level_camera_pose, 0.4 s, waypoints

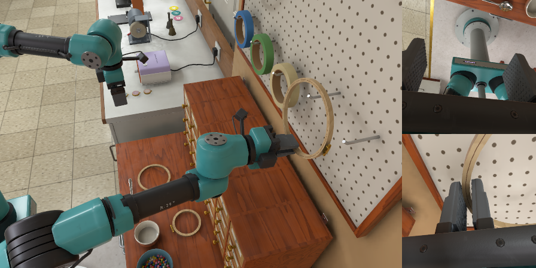R 215 547 473, 96 10 24, 10 -99 3, 11. L -262 619 756, 0 100 0, 33 0 -94, 94. Camera 1072, 0 73 68, 100 -1 0
R554637368596510524510401503011 L434655439500600500533500406094

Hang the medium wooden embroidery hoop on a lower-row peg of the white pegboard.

R566641372597500524500400500000
